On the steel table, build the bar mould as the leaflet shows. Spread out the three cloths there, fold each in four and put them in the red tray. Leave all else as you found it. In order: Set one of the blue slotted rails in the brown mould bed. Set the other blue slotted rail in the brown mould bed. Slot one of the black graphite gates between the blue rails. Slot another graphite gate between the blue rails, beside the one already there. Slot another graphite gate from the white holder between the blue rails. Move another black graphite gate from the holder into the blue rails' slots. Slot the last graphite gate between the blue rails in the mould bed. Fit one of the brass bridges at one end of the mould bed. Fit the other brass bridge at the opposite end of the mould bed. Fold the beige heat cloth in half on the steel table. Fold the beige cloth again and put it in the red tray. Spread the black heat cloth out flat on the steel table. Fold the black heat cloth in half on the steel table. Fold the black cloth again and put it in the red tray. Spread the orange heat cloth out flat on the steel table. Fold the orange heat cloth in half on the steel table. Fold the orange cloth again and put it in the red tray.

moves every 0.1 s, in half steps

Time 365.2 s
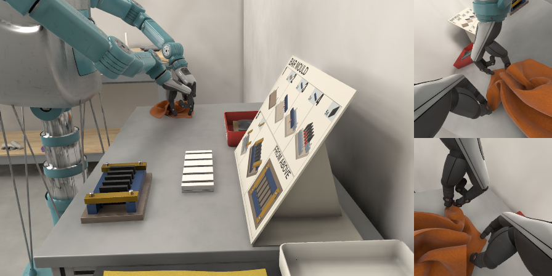C519 R468587577500600500600500508023t515520625i515573626m506543574e428525503 L472583604500600500434500575000t516460625i516447626m506455563e411496663

R500506500
R500508500
R500508500
hold
hold
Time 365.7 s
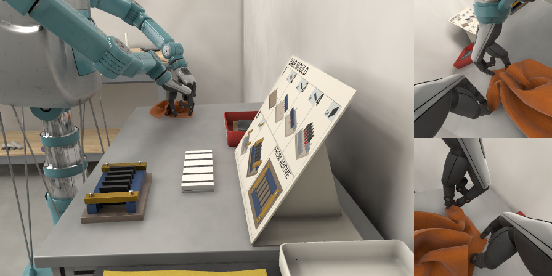C519 R468587577500600500600500508023t514520624i515573626m506543574e428525504 L472583604500600500434500575000t516460625i516447626m506455563e411496663

Rt501505500i500495500
hold
R499506498i500494500
Rt501505500i500494500
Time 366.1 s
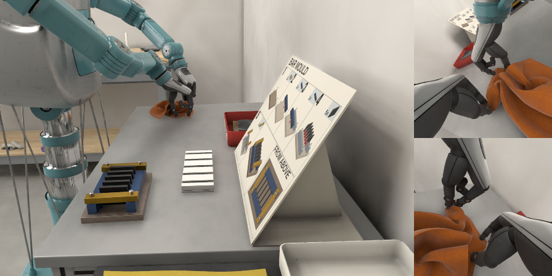C519 R468587577500600500600500508017t515523624i516568626m506543574e428525504 L472583604500600500434500575000t516460625i516447626m506455563e411496663

Ri500494500
Rt500505500i500494500
Rt500505500i500494500
Rt500505500i500494500
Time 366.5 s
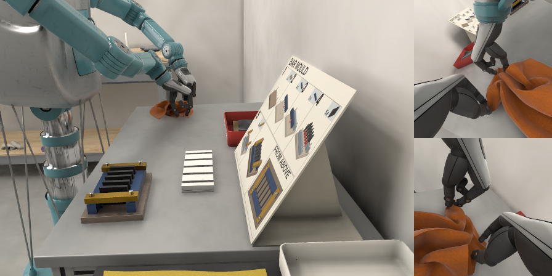C519 R468587577500600500600500508010t515527625i516561626m506543574e428525504 L472583604500600500434500575000t516460625i516447626m506455563e411496663

Rt500505500i500493500
Rt500505500i501493500
Rt500506500i501493500
Rt500506500i501492499
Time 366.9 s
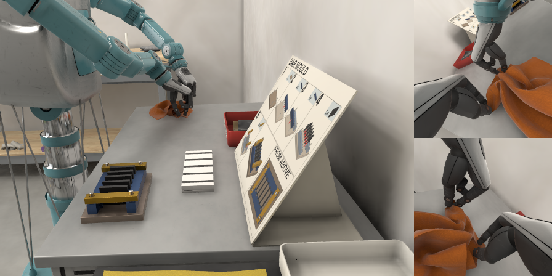C519 R468587577500600500600500508001t515532625i516554626m506543574e428525504 L472583604500600500434500575000t516460625i516447626m506455563e411496663

R499508498t500506500i501492498
Rt501507499
R501508498t501509497i501492497
Rt503521492i504480491m500500497
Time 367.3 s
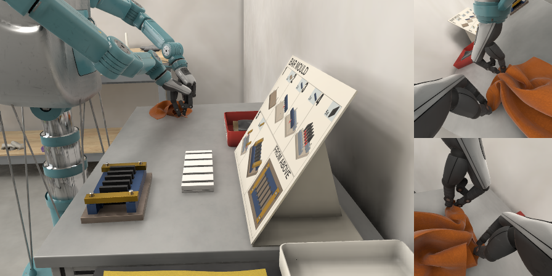C519 R468587577500600500600500508000t515535625i517551626m506543574e428525504 L472583604500600500434500575000t516460625i516447626m506455563e411496663

Rt504531486i506469483
R499506498t504532485i507467482m500500497
Rm500500497
Rm500500497
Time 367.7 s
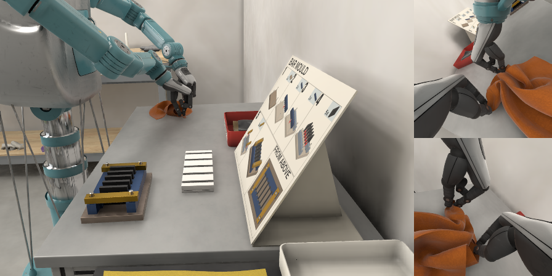C519 R468587577501600500600499508000t516536624i517550625m506544570e428525504 L472583604500600500434500575000t516460625i516447626m506455563e411496663

Rt504534484i507467480m500500497
Rm500500497
R499508498m500500497
Rm500500497
Ri507467480m500500497
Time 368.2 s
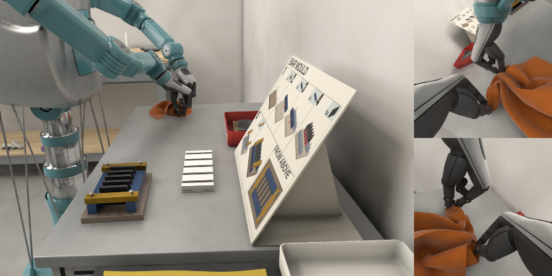C519 R468587577501600500600499508000t516536624i517550625m506544566e428525504 L472583604500600500434500575000t516460625i516447626m506455563e411496663

hold
Rm500501498
hold
R499506498
hold
hold
R499508498
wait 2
R499504498 L502498499
R499502496 L502496499
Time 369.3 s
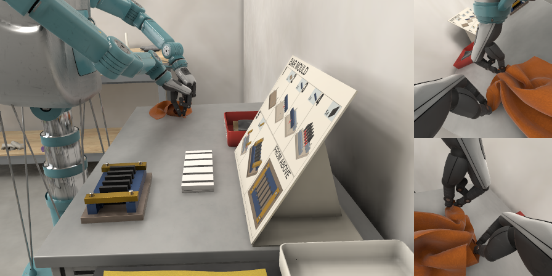C519 R468587577501600500600499508000t516537624i517550625m506545563e428525504 L472583604500600500434500575000t516460625i516447626m506455563e412496663

R501496496 L502492499
R500490494499498502500 L500488500
R500482494 L499484498
R500478494500498500500 L501482498
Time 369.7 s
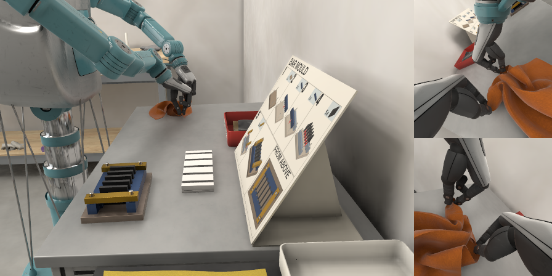C519 R468585576500600500600500508000t516537624i517550625m506545563e429525502 L472581604500600500434500575000t516460625i516447626m506455563e411495664

R500478494500498500500 L501480498
R500478492 L501478498
R501474487498496501500 L500474494
R502468483 L499470490498498501500
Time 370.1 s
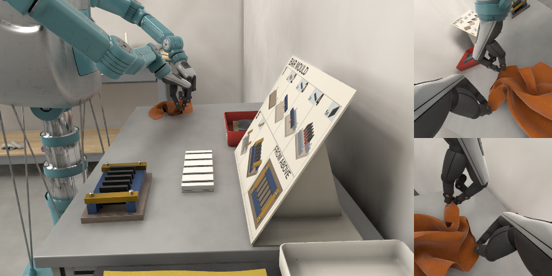C519 R468581574500600500600500510000t516537624i517550625m506545563e431525499 L472577604500600500434500575000t516460625i516447626m506455563e410494665

R502462477500496500500e520490468 L499464488
R500460471501496502500e529480461 L498460484
R500458469500494500500e533472460 L498458484501498502500
R499458467500494500500e526476460 L498458484
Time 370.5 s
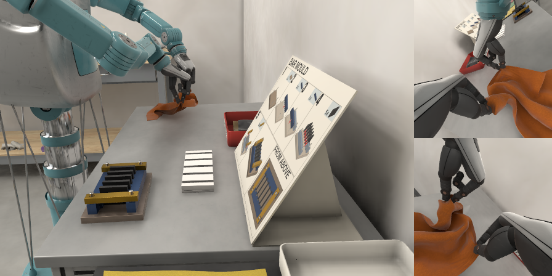C519 R468571568500600500599500514000t516537624i517550625m506545563e436521491 L471568600499600500433500574000t516460625i516447626m506455563e410491666

R499458467500494500500e520482461 L496458485500498500500
R501458466 L495458483
R501456466498496501500 L497456480500498500500
R499456465499494502500 L496456478
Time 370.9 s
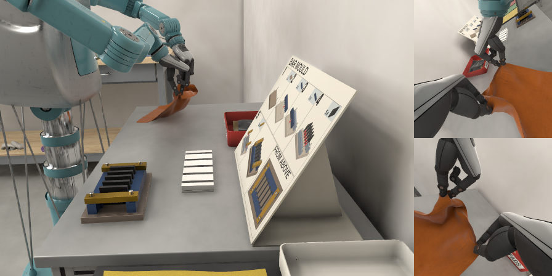C519 R468562561500600500599500517000t516537624i517550625m506545563e440517483 L471559597500600500432500573000t516460625i516447626m506455563e410488666

R497454459501494502500 L495454474
R496454455500496500500 L494452471
R496454454500496500500 L492450465
R495452452500496500500 L492448463
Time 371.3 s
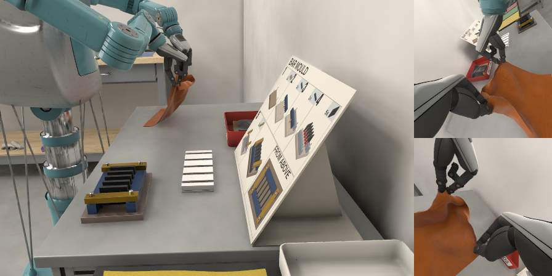C519 R467552552500600500598500521000t516537624i517550625m506545563e442515474 L469548591499600500432500573000t516460625i516447626m506455563e412486666

R494452450498496501500e510474452 L492450463500500500500
R495452452498494501500 L492450463
R495454452 L492450463
R495454452501496502500 L492450463e527480486
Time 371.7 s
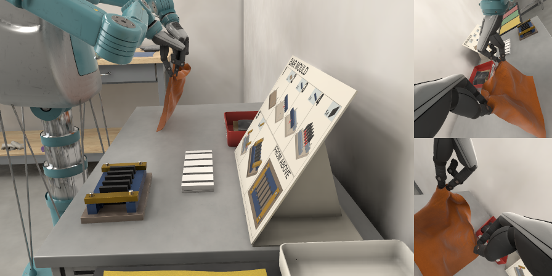C519 R467543543500600500597500524000t516537624i517550625m506545563e443510464 L468539584500600500432500573000t516460625i516447626m506455563e416484664

R494456456500496500500 L492452465
R496460462500496500500 L493458469
R496472472 L496470476
R499482482498498501500 L498482486
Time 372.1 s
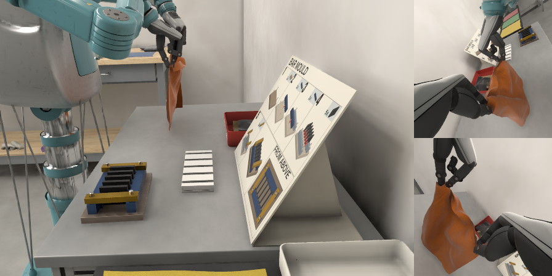C519 R465534533500600500596500527000t516537624i517550625m506545563e443506456 L466529576500600500432500573000t516460625i516447626m506455563e421481661

R500492492 L498490494
hold
R500500500
hold
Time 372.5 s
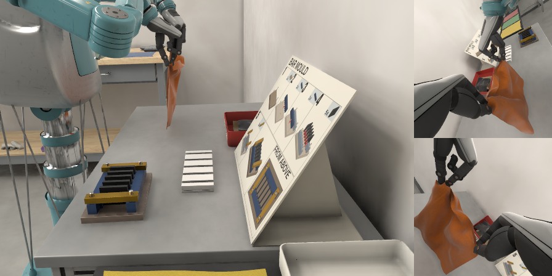C519 R465533532500600499596501527000t516537624i517550625m506545563e443505455 L466528575500600500432500573000t516460625i516447626m506455563e421480660

hold
hold
hold
hold
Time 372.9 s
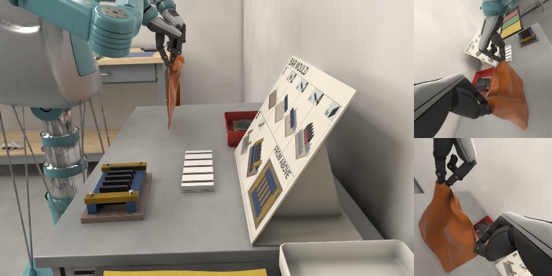C519 R465533532500600499596501527000t516537624i517550625m506545563e443505455 L466528575499600500432500573000t516460625i516447626m506455563e421480661

hold
hold
hold
hold
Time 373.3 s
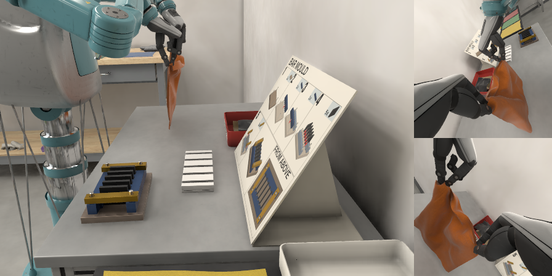C519 R465533532500600499596501527000t516537624i517550625m506545563e443505455 L466528575499600500432500573000t516460625i516447626m506455563e421480661

hold
hold
hold
hold
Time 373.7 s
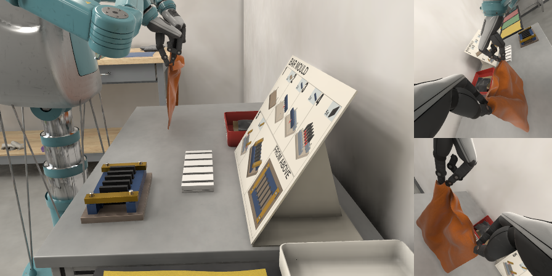C519 R465533532500600499596501527000t516537624i517550625m506545563e443505455 L466528575499600500432500573000t516460625i516447626m506455563e421480661

hold
hold
hold
hold
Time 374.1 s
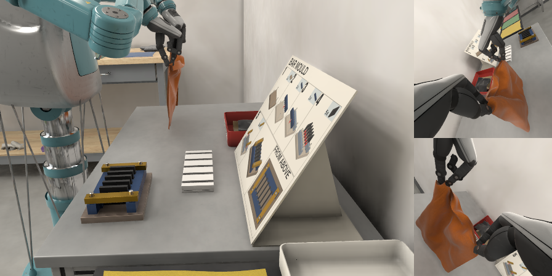C519 R465533532500600499596501527000t516537624i517550625m506545563e443505455 L466528575499600500432500573000t516460625i516447626m506455563e421480661

hold
hold
hold
R497498497501500502500 L498498499
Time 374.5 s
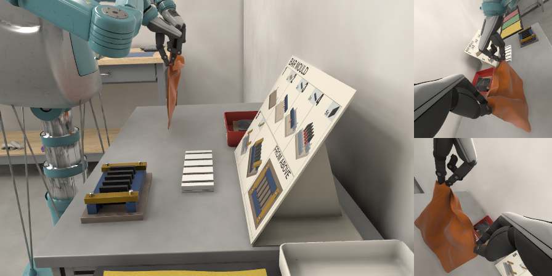C519 R465533532500600499596501527000t516537624i517550625m506545563e443505455 L466528575499600500432500573000t516460625i516447626m506455563e421480661

R495494495501498504500 L495494497501500502500
R489488491501498504500 L488488495499502504500
R486482485502498506500 L483484492500502506500
R482478480500496508500 L478480489500502508500
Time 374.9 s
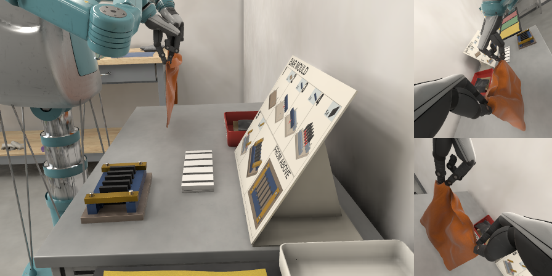C519 R463531530496600500596503528000t516537624i517550625m506545563e442504453 L464526574497600500432498573000t516460625i516447626m506455563e422479660

R480476479501496510500 L476478488501504510500
R477480477499496513500e499482480 L474480488499504513500
R475484478499496513500e499472473 L473482487499504513500
R473486476500496515500e498468469 L471488485500502515500
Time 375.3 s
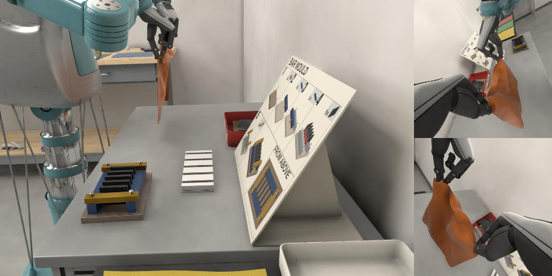C519 R458526526489599500594511531000t516537624i517550625m506545563e442501449 L458521572489599500434493575000t516460625i516447626m506455563e424477659

R470492475500496516500e493478469 L469494484500502515500
R468496475501496518500 L467496484498502517500
R466500476501496518500 L464498483499502519500
R466500474501496518500 L464500483499502519500
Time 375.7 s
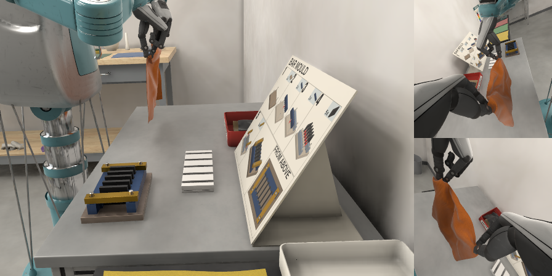C519 R452525521478598500592521534000t516537624i517550625m506545563e440498443 L452520569478598499436487576000t516460625i516447626m506455563e426477657

R468500474501496518500 L464500483499502519500
R466500474501496518500 L464500483499502519500
R466500476501496518500 L467500484499502519500
R471500477500496516500 L469500486498502517500
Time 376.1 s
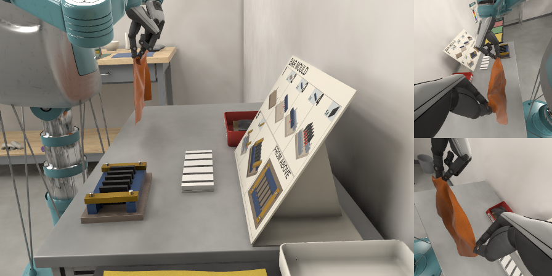C519 R443525515464593500587533537000t516536624i517550625m506545563e436498437 L443520565464593499440478577000t516460625i516447626m506455563e428477655

R474500480500496515500 L472500487500502515500
R481500484501496512500 L479500491501500510500
R487500491500498508500 L488500495500500506500
L495500497
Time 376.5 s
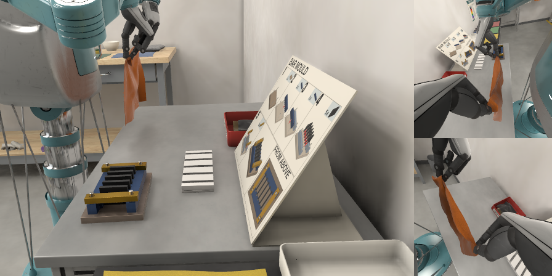C519 R439525512456590500583540539000t516536624i517550625m506545563e434498434 L438520563457590499443473577000t516460625i516447626m506455563e430478653

hold
R500500500 L500500500
hold
hold
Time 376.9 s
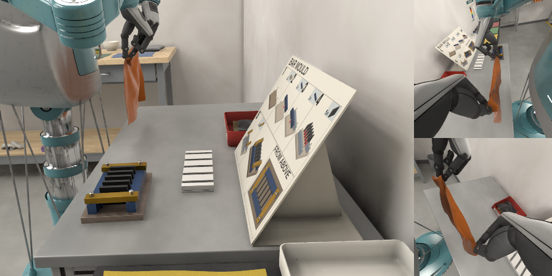C519 R438525512456590499583541539000t516536624i517550625m506545563e434498434 L437520563456590499443473578000t516460625i516447626m506455563e430478653

hold
hold
hold
hold
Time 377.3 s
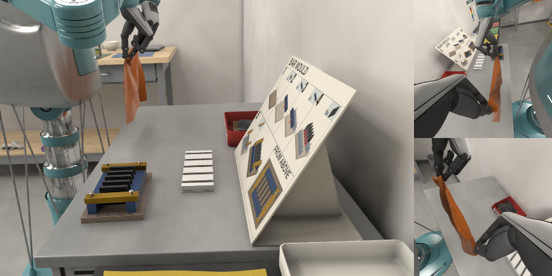C519 R438525512456590499583541539000t516536624i517550625m506545563e434498434 L437520563456590499443473577000t516460625i516447626m506455563e430478653

hold
hold
hold
hold
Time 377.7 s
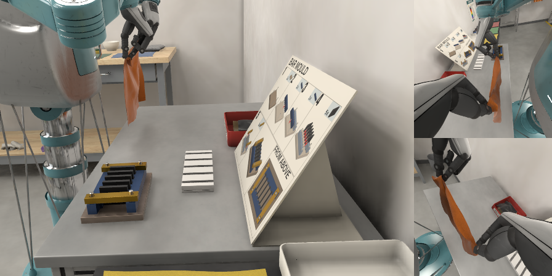C519 R438525512456590499583541539000t516536624i517550625m506545563e434498434 L438520563456590499443473577000t516460625i516447626m506455563e430478653

L500502500
R500504500 L500506500
R500512500 L498512501
R498522501499502498500 L499520502
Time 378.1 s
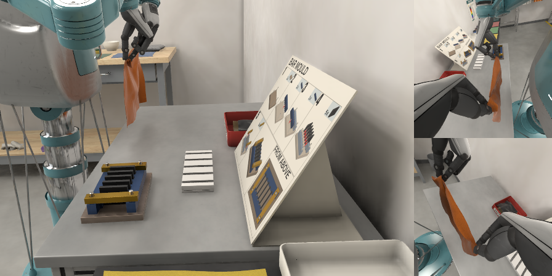C519 R438527512456590499583541539000t516536624i517550625m506545563e433498434 L437522563456590499443473578000t516460625i516447626m506455563e430479654

R496528501 L499530504499500498500
R497534503499502496500 L497538505
R497538503499502496500 L497542505501500496500e493514504
R498536501499502496500 L499542504e495512504
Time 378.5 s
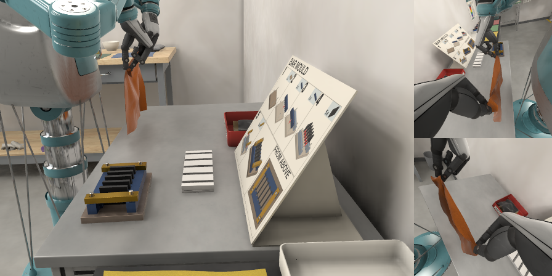C519 R438534512458591499584539537000t516536624i517550625m506545563e431502433 L437530564458591499442474577000t516460625i516447626m506455563e428482655

R499534498499502496500 L502538501501500496500
R505528495498504494500 L506534498501500496500
R510522491498504494500 L509528493501500496500
R513518488498502494500 L512522491501498496500
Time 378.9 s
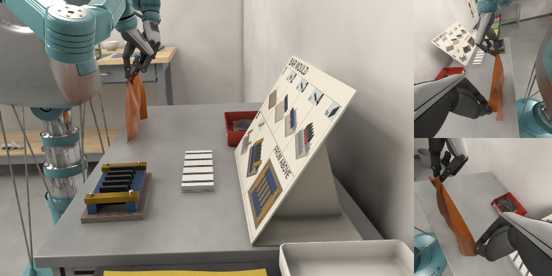C519 R439539511461592499586537535000t516536624i517550625m506545563e428505432 L438536563460592500442475577000t516460625i516447626m506455563e428485654

R515516488498502494500 L516518489500498494500
R516516489498502494500 L518516491500498494500
R516516489498502494500 L518516491500498494500
R516516489500504494500 L520516490500496494500
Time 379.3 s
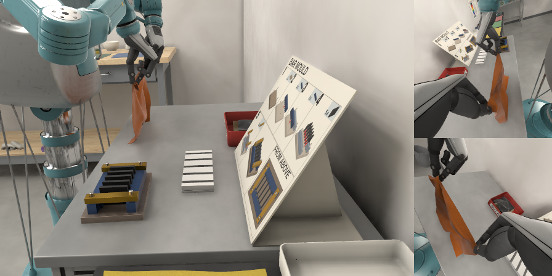C519 R443543509465594499588533533000t516536624i517550625m506545563e426505430 L442540561465594499439478576000t516460625i516447626m506455563e430487652

R518516491500504494500 L522518490500496494500
R523516492498504494500 L522518490502498493500
R525516491498504494500 L525518491502498493500
R523516492498506494500 L527516493500498494500
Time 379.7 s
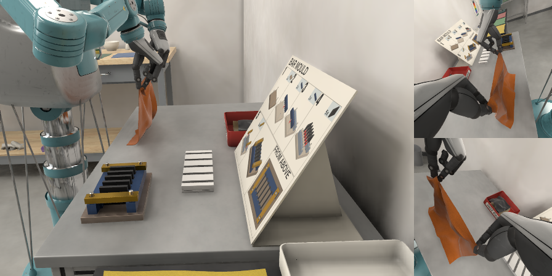C519 R448546507469595499591529530000t516536624i517550625m506545563e424506429 L448544559469595500437480575000t516460625i516447626m506455563e432489649

R523516492498506494500 L525516493500498494500
R521514494498504494500 L523516494500498494500
R519512495498504494500 L521514494501498496500
R514510496 L515510496501498496500
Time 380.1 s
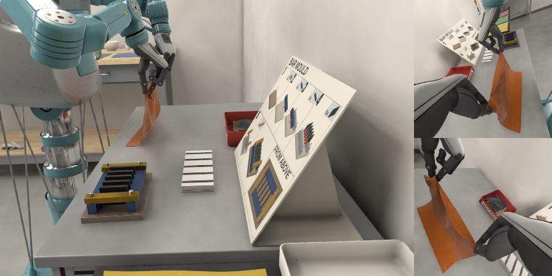C519 R452549505473596499593526527000t516536624i517550625m506545563e423506428 L453547558473596500435482574000t516460625i516447626m506455563e433491647

R510506497501502496500 L510506497
L504504499
hold
hold
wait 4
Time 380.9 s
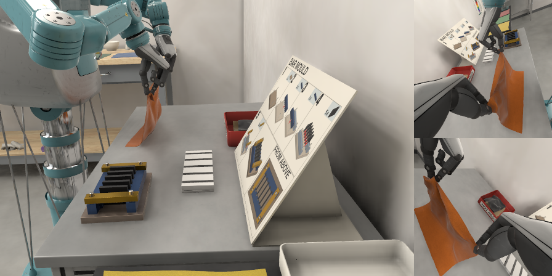C519 R453550505474597500593525526000t516536624i517550625m506545563e423507428 L453548557474596500434482573000t516460625i516447626m506455563e433492647

hold
R504504499 L504504501
R508508500 L510508499499500498500
R516514500498502499500 L516514500
R523518502499504496500 L523520500501498496500
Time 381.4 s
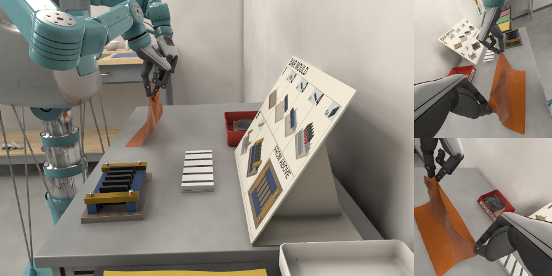C519 R455551505475597499594524526000t516536624i517550625m506545563e423507429 L455549557474597499434483573000t516460625i516447626m506455563e433492646

R529524500499504496500 L529526500501498496500
R531526500499504496500 L532530502501498496500
R531526500499504496500 L534530501501498496500e506506490
R532528502499504496500 L534530501500498494500
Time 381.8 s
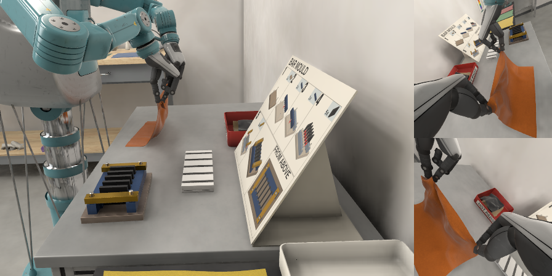C519 R461557505477597499595522523000t516536624i517550625m506545563e424509431 L462556558477597500433484572000t516460625i516447626m506455563e434494644

R532528502499504496500 L534530501
R531528500498504494500 L534530501499498496500
R531528500498504494500e505504509 L534530501500498494500
R531530500500504494500 L533532499
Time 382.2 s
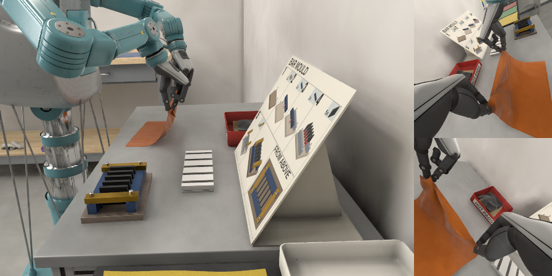C519 R468563505480598499596520520000t516537624i517550625m506545563e424511433 L469562558481598500431487571000t516460625i516447626m506455563e435497642

R531530500 L531532500500500494500
R529530500501502496500 L532532502500498494500
R530528502500504494500 L532530502
R529530500498504494500 L531530500501498496500
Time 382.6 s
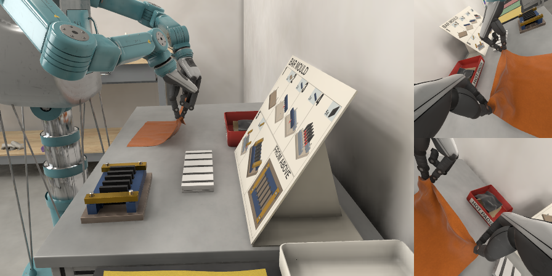C519 R474569505484599500597516517000t516537624i517550625m506545563e425513436 L476569558484599500430489571000t516460625i516447626m506455563e436500638

R527528501498504494500 L531530500500498494500
R525526501500504494500 L529528500500498494500
R525526499500502494500 L528526503500498494500
R525526499500502494500 L527524501500500494500
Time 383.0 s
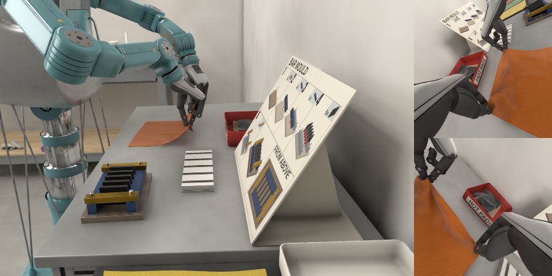C519 R480575505488599499598512515000t516537624i517550625m506545563e425516438 L483575558488599500429491570000t516460625i516447626m506455563e437503635

R523524500500502494500 L527524499498500494500
R523524500498504494500 L525524499498498494500
R521522500498504494500 L523522502500498494500
R521520501500502494500 L523520502500498494500
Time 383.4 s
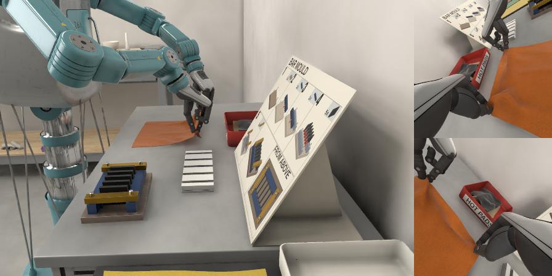C519 R485580505492600499599509513000t516537624i517550625m506545563e426518441 L488580558492600499428495569000t516460625i516447626m506455563e437505632

R519518501500502494500 L521520501500500494500
R516518500500502494500 L518516499500500494500
R515514500500502494500 L517514502500500494500
R513512501500502494500 L515512500500500494500
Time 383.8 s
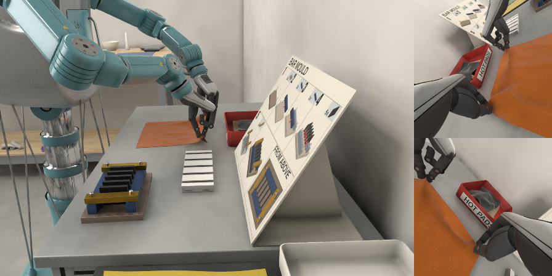C519 R489584506496600499599504511000t516537624i517550625m506545563e426520443 L492583558496600500428498569000t516460625i516447626m506455563e437507629

R508508500 L510508499
R504506499 L506504500
R502502499499500498500 L502502501499500498500
hold
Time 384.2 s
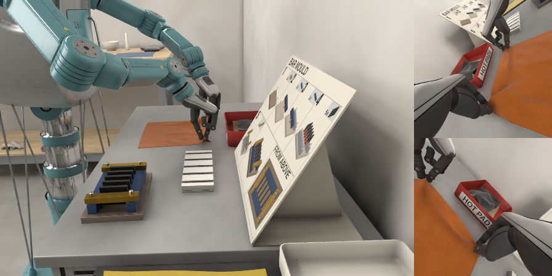C519 R490585505498600499599502511000t516537624i517550625m506545563e425521444 L494585558498600500428499569000t516460625i516447626m506455563e437508628

hold
hold
R500502500500502500500 L502502499
L502504499
R502504499500504500500 L502506501
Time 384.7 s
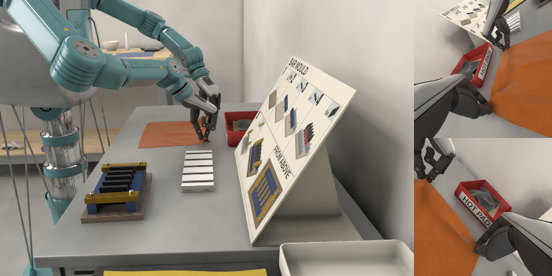C519 R490585506498600499599502510000t516537624i517550625m506545563e425521444 L494585558499600500428499569000t516460625i516447626m506455563e437508628

R504506499501504498500 L502506501501500498500
R502508499501506498500 L502508501
R501506498499506498500 L502508501
R501504498499504498500 L502506501
